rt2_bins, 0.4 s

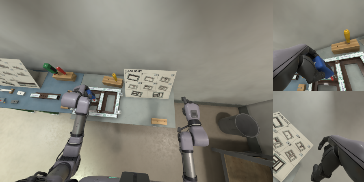R 402 -292 296, 61 -6 -79, 79 14 60, 31, tips 15 14 110, 24 78 111, 5 43 74, -11 40 66, -27 38 60. L 434 375 254, 1 -3 -100, -91 -41 0, 36, tips 15 -22 124, 23 -72 125, 5 -73 125, -12 -66 122, -32 -67 109. Base. Camera 216 4 944, 36 3 -93, 8 -100 0

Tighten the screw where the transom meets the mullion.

0 128 128 128 128 128 128 172 128 128 128 128 128 128 128 128 128 128 128 128 128 128 128 129 130 123 128 128 126 201 128 128 128 128 128 128 128 128 128 128 128 128 128 128 128 128 128 128
